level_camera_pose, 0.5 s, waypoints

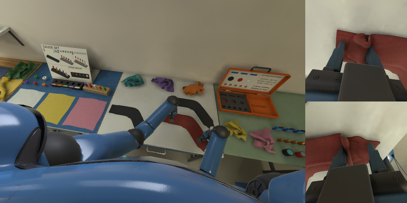R 360 826 184, 0 100 1, 42 1 -91, 50. L 124 825 376, 0 100 0, 98 0 -18, 50. Base. Head 10 58. Camera 1644, 0 85 53, 100 0 0
R590707296500600501542501409050 L531706344500600500598500482050 B500500500 E500500

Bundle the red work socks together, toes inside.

R590699295500600500542500409057 L530698343500600500598500482057 E501500
